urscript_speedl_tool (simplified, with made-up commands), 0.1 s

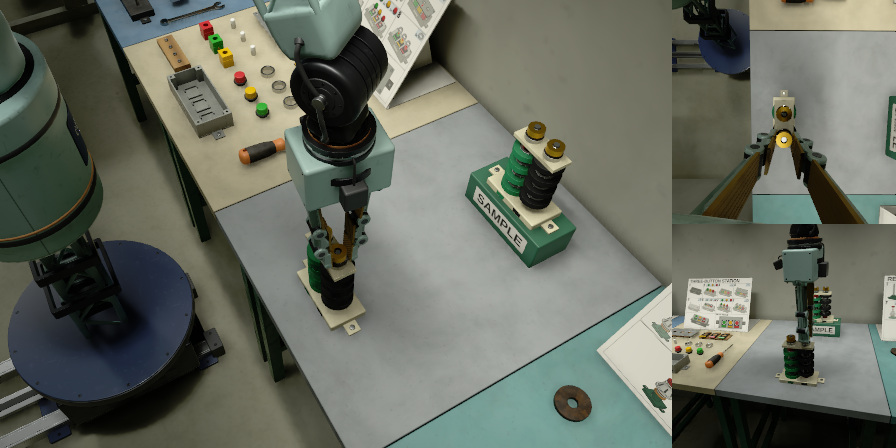R 6 787 535, 0 100 0, 93 0 37, 29. Camera 970, 0 81 59, 100 0 0

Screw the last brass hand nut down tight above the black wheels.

speedl(in_tool([0.000, 0.000, 0.000, -0.01, 0.00, 1.52]), a=5)
rq_move(226)
